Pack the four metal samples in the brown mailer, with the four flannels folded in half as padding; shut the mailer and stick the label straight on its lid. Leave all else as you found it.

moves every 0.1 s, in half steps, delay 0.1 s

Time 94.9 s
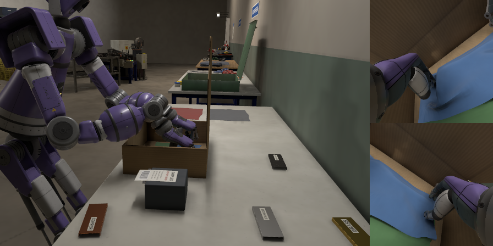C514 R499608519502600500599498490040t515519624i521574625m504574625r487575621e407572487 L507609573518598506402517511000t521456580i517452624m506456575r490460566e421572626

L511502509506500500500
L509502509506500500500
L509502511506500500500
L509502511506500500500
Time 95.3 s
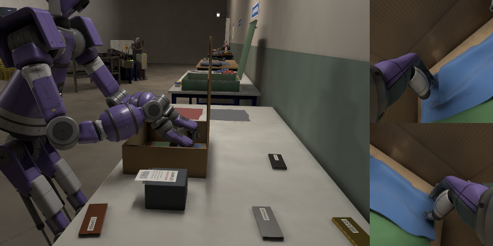C514 R499608519502600500599498490040t515519624i521574625m504574625r487575621e407572487 L509609575519598510402517512000t521456580i517452625m506456575r490460566e422572626

L509502511506500500500
R502500500 L509502511
L509502511504500500500
R500502500 L507502511506500500500
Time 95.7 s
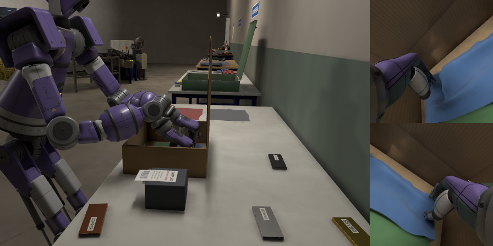C514 R499608519502600500599498490040t515519624i521574625m504574625r487575621e407572487 L510609577519597514402517513000t521456580i517452625m506456575r490460566e423571627

L507500511506500498500
L507500511504500498500
L507502511504500500500i500499500
L507502510504500500500
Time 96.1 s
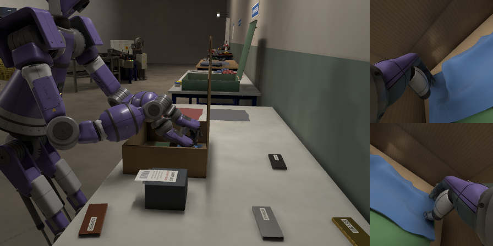C514 R499608519502600500599498490040t515520624i521574625m504574625r487575621e407572487 L512609580520596517403518514000t521456580i517451625m506456575r490460566e424570627

L505502510504500498500i499500500
L505502508i500501500
Rt500501500 L502500506502500500500
L502500504
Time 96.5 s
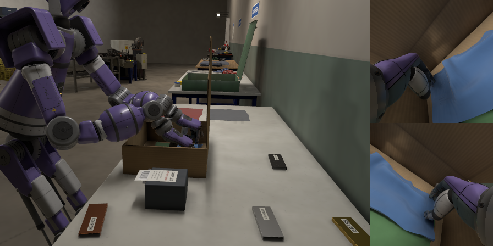C514 R499608519502600500599498490039t515520624i521574625m504574625r487575621e407572487 L513609582521596520403518514000t521456580i517452625m506456575r490460566e424570628

Li500499500
hold
hold
R500486500t500494500i500506500m500506500r500505500 L498486498
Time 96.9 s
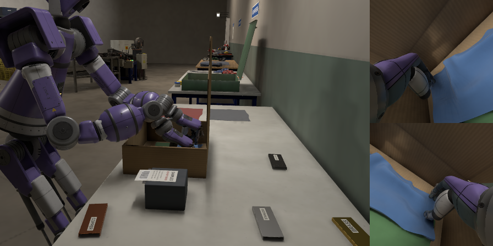C514 R499608519502600500599498490039t515520624i521574625m504574625r487575621e407572487 L513609582521596521403518514000t521456580i518454624m506456575r490460566e424570628

R500470502t500487500i500511500m500511500r500511500 L496470496496500500500
R498452502500498498500t500482500i500516500m500516500r500516500 L494454494494500500500
R494442504t500487500 L489444493494500500500i500498501
R490440505500500498500i500507500 L485442493492500501500
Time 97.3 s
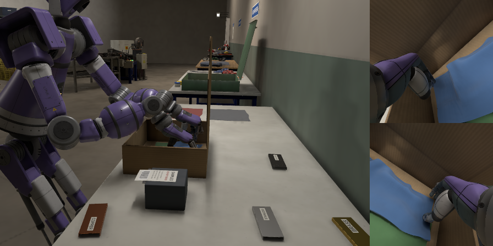C514 R499602519503600500599497490061t515509625i521584625m504584625r487585622e408571487 L512603581521596518403518514000t521456580i518454624m506456575r490460566e425569629

R488442503500500498500 L482442497492500501500
R484444501500500498500 L478440500492500501500
R482446499498500496500 L476440502492500501500e503492516
R482446499 L472442500492500501500e503492516
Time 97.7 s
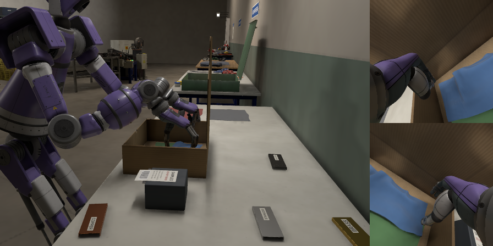C514 R496590520505600500599495490074t515502624i521591625m504591625r487592622e410570485 L508590580521597512403519513000t521456580i518452625m506456575r490460566e425568631

R482448499500500498500 L472444502492500499500
R482456499500500498500 L476450502492500501500
R482460499500500498500 L478456502494500500500
R486468499500500498500 L484462501494500500500
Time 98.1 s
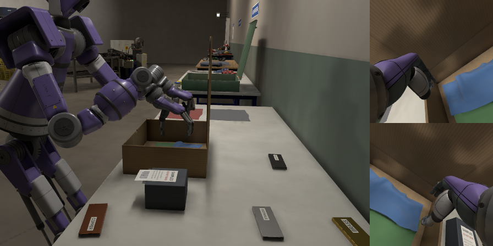C514 R492578520507600499599493490074t515502624i521591625m504591625r487592622e411568484 L503578580521598506403521512000t521456580i518452625m506456575r490460566e425567634

R492478501 L488476501
R496488500 L494486500
hold
hold
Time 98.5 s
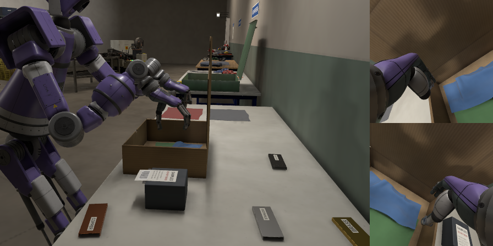C514 R490573520508600499599492490074t515502624i521591625m504591625r487592622e412568483 L500572581521598503403521511000t521456580i518452625m506456575r490460566e426567634

hold
R491500485 L497500508
R481498467500498500500 L495498516498502500500
R472498450500496500500e462494453 L492494523498504498500
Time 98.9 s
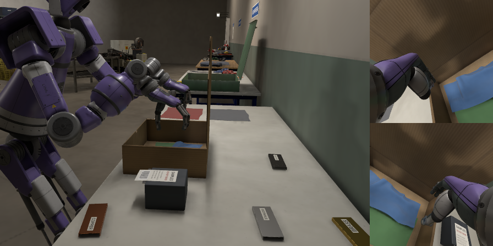C514 R489573517508600499599492490074t515502624i521591625m504591625r487592622e411568482 L499572582521598503403521511000t521456580i518452625m506456575r490460566e426567635

R465498437500496500500 L488492529498504498500
R463498431500496500500 L489492533498502498500
R463498431500496502500 L489494533496502500500
R463498431500496502500 L489494533496504500500
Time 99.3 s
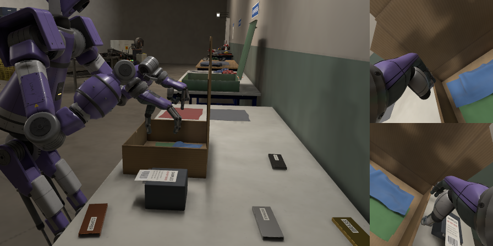C514 R480572501508600499599492494074t515502624i521591625m504591625r487592622e398565468 L497570589522597500403522513000t521456580i518452625m506456575r490460566e421566643

R463500433500496500500 L489494533498504498500
R463500431500496500500 L489492533498504498500
R463500431500496502500 L489494533498504500500
R463504431500496502500 L489494535498504500500
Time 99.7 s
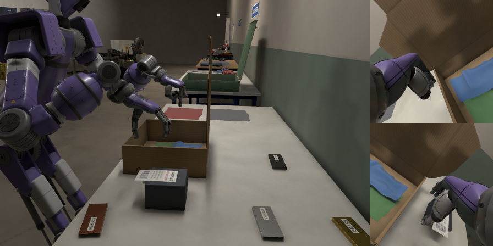C514 R472572487508600500600492497074t515502624i521591625m504591625r487592622e383560459 L494568596523597498404523516000t521456580i518452625m506456575r490460566e416564650

R463508433500496502500 L491496535498504500500e477484540
R463510431500496502500 L491496535498504498500
R463514431498496502500 L491494537
R465518435498496502500 L491496537500504500500
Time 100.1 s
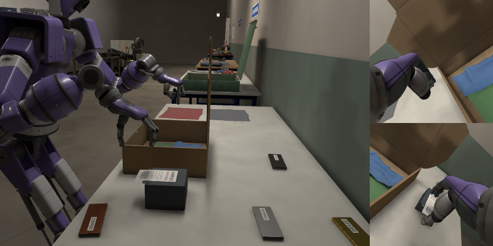C514 R463574472507600500600493501074t515502624i521591625m504591625r487592622e369555454 L492567604524597496405524518000t521456580i518452625m506456575r490460566e410561659

R467524434500496504500 L493498537498504500500
R467528434500494504500 L495500537498504500500
R465532435498494504500 L495500537500504500500
R467532438498496504500 L495500537500504498500
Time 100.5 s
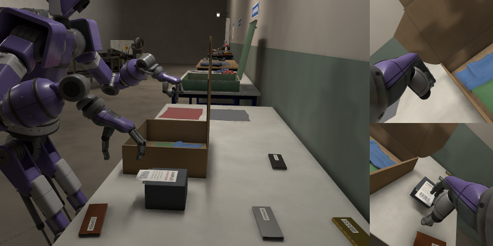C514 R457579459505600500600495505074t515502624i521591625m504591625r487592622e360553454 L491567611524597494405524521000t521456580i518452625m506456575r490460566e406557664

R469534438500496504500 L495500539500504498500
R467536438500496504500 L495500539500504500500
R467534440498496504500 L497500536
R472532444 L497502534500502500500
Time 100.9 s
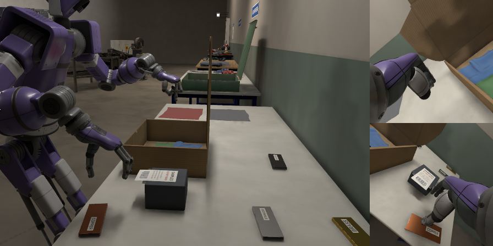C514 R449587445502600501600498508074t515502624i521591625m504591625r487592622e354552455 L490567619524597493406525524000t521456580i518452625m506456575r490460566e400553670

R474528450498498502500 L496502530500504500500
R479522462500496502500 L498500524
R486516471500498502500 L499500518
R495508486 L499500508
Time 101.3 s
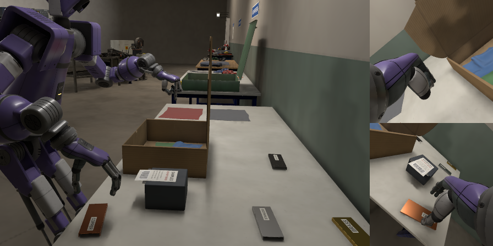C514 R444593435501600500599499510074t515502624i521591625m504591625r487592622e351551455 L489567625524597493407525526000t521456580i518452625m506456575r490460566e395549674

R498502496
L500500500500502498500
hold
L500500500500500500500
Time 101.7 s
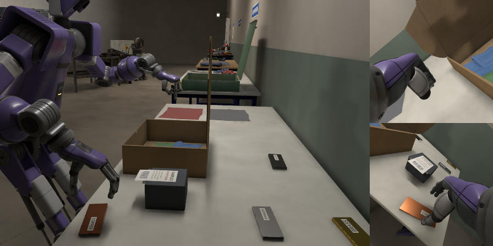C514 R444593434501600500599499510074t515502624i521591625m504591625r487592622e351551455 L489567626525597493407526526000t521456580i518452625m506456575r490460566e394549674

hold
R500502500
R500508500
R500518500
R500528498
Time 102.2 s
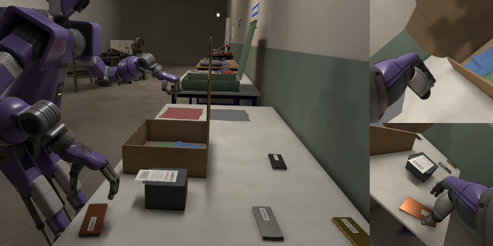C514 R444594434501600500599499510074t515502624i521591625m504591625r487592622e351551455 L489567626525597493407526526000t521456580i518452625m506456575r490460566e394549674

R498536498500500502500e505516512
R498540498
R498540498
R498536500
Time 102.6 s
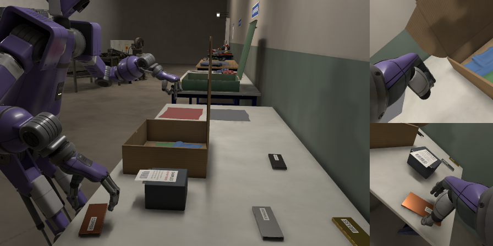C514 R443602434500600500599500510074t515502624i521591625m504591625r487592622e352554457 L489567626525597493407526526000t521456580i518452625m506456575r490460566e394548674

R498536500
R500528500
R500518500
R500508500
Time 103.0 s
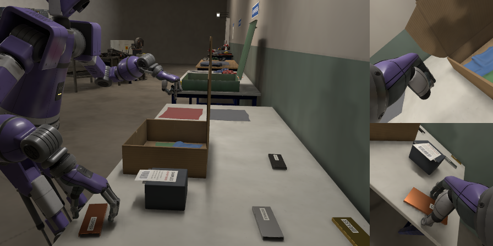C514 R443609434500600500599500510074t515502624i521591625m504591625r487592622e353556459 L489567626525597493407526526000t521456580i518452625m506456575r490460566e394548674

hold
R500500500
hold
Rt500503500i500497500m500497500r500497500
Rt500505500i500494500m500495500r500495500
Rt500505500r500495500
Rt500505500i500494500m500495500r500495500
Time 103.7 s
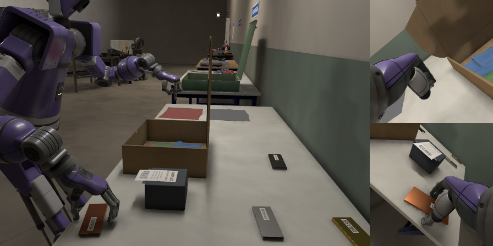C514 R443609434500600500599500510067t515505624i521587625m504587625r487588621e353556459 L489567626525597493407526526000t521456580i518452625m506456575r490460566e394548674

Rt500504500i500495500m500495500r500495500
Rt500504500i500495500m500495500r500495500
Rt500504500i500495500m500495500r500495500
Rt500504500i500495500m500495500r500495500
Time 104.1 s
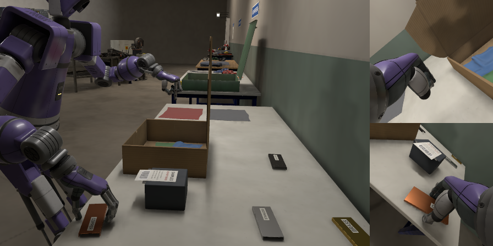C514 R443610434500600500599500510058t515509624i521582625m504582625r488583621e353556459 L489567626525597493407526526000t521456580i518452625m506456575r490460566e394548674

Rt500504500i500495500m500495500r500495500
Rt500504500i500495500m500495500r500495500
Rt500504500i500495500m500495500r500495500
Rt499500500i500499500m500499500r500495500
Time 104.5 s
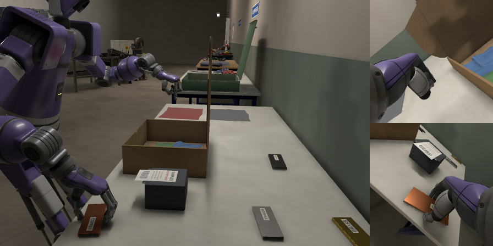C514 R443610434500600500599500510048t515513624i521576625m504577625r488577622e353557459 L489567626525597493407526526000t521456580i518452625m506456575r490460566e394548674

Rt500508499i500497499m500499499r500496500
Rt501517498i500493499m500497499r500498500
Rt502523496i500490498m500495498r500498499
Rt501521497r500497499
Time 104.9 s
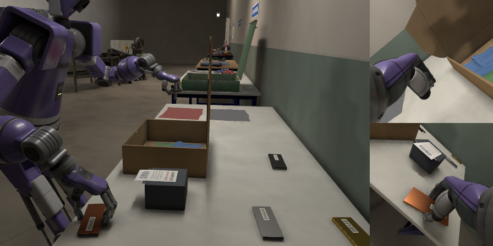C514 R443610434500600500599500510046t515514624i521575625m504576625r487574622e353557459 L489567626525597493407526526000t521456580i518452625m506456575r490460566e394548674

Rt501521496i500488498m500493499
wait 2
R500496500i499488498
R500490500
R500484500
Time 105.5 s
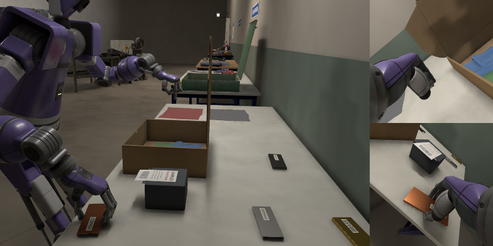C514 R443609434500600500599500510045t516515624i521575625m504575626r487574621e353556459 L489567626525597493407526526000t521456580i518452625m506456575r490460566e394548674

R500480500
R500476500
R500476500
R500478500
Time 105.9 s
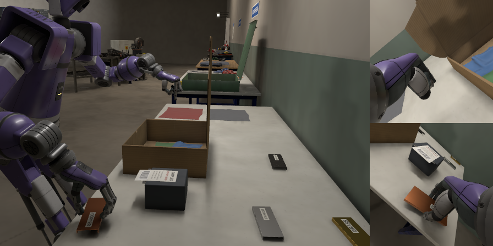C514 R443605434500600500599500510045t516516624i521575625m504576626r487572621e352555458 L489567626525597493407526526000t521456580i518452625m506456575r490460566e394548674

R500480500
R500482500t500521496i500487498m501492498
R500488500
hold
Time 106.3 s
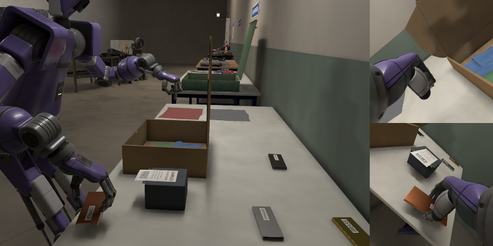C514 R443601434500600500599500510045t516516624i521575625m504576626r487572621e352554457 L489567626525597493407526526000t521456580i518452625m506456575r490460566e394548674

hold
hold
R502484504498500498500
R503468510
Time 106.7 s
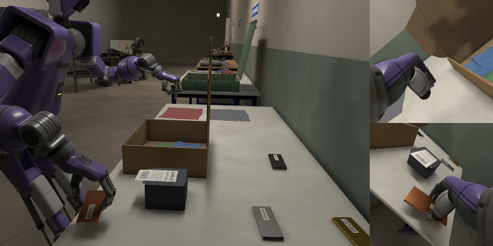C514 R443600434500600500599500510045t515516624i521575625m504576626r487572621e352554457 L489567626525597493407526526000t521456580i518452625m506456575r490460566e394548674

R503452516500502500500
R506442520
R508440521500502500500
R508442527
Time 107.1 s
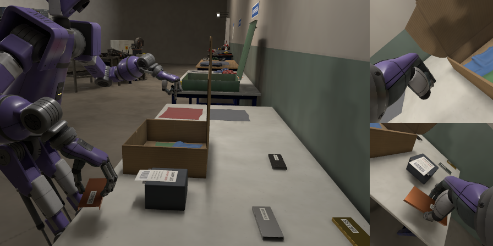C514 R444589438500600499600500509045t515516624i521575625m504576626r487572621e351551455 L489567626525597493407526526000t521456580i518452625m506456575r490460566e394548674

R513448537500502500500
R516460549500504500500
R518470555
R519476559500502500500
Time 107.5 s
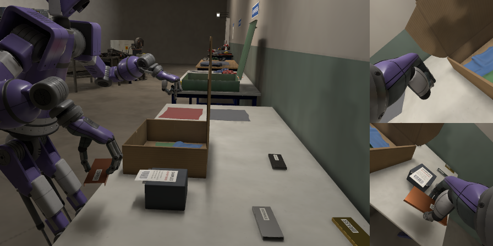C514 R447580445500600499600500507045t515516624i521575625m504576626r487572621e352549454 L489567626525597493407526526000t521456580i518452625m506456575r490460566e394548674

R521482561502504500500
R521486563502504500500
R519490563
R519492563500502500500
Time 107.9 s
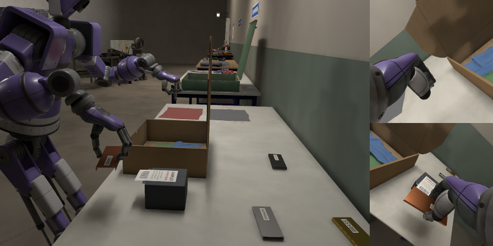C514 R451576458500600500600500504045t515516624i521575625m504576626r487572621e356549452 L489567626525597493407526526000t521456580i518452625m506456575r490460566e394548674

R521494563500504498500
R521494563
R521494563502504500500e544510499
R521494563e550514502
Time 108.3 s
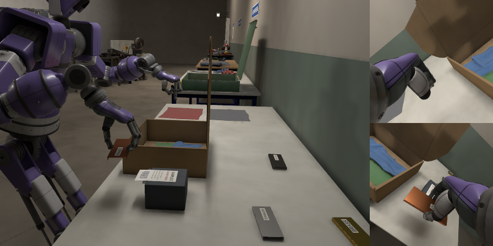C514 R455574472501600499600499502045t515516624i521575625m504576626r487572621e363549450 L489567626525597493407526526000t521456580i518452625m506456575r490460566e394548674

R521494565500502500500
R521494565500502500500
R519496563502504500500
R519496563
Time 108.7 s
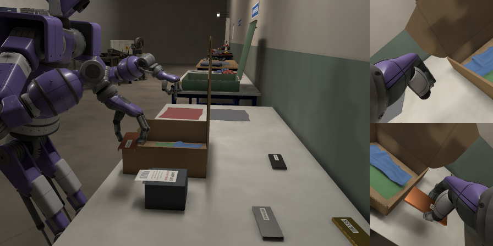C514 R461573488500600499600500499045t515516624i521575625m504576626r487572621e378554452 L489567626525597493407526526000t521456580i518452625m506456575r490460566e394549674

R519496563500502498500
R517496563500502498500
R517496565500502500500
R517498565500502500500m500492497r500500501
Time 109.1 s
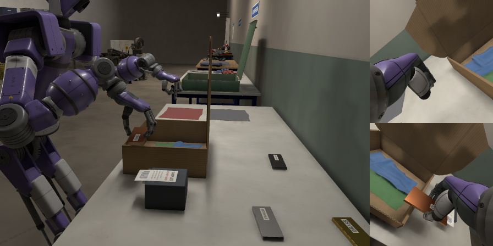C514 R464573500501600499600499497045t515516624i521575625m504576626r487572621e387559458 L489567626525597493407526526000t521456580i518452625m506456575r490460566e394549674

R515498565500502500500
R515498565502502500500
R515500565502502500500r501499500
R513500563500502500500
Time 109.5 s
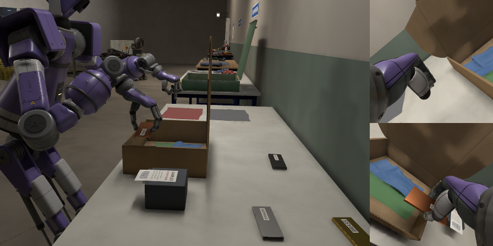C514 R468572516501600500600499495045t515516624i521575626m504575625r487572622e402565471 L489567626525597493407526526000t521456580i518452625m506456575r490460566e394549674

R513500565500502500500
R513502565500502500500
R511502565
R511502565500502500500
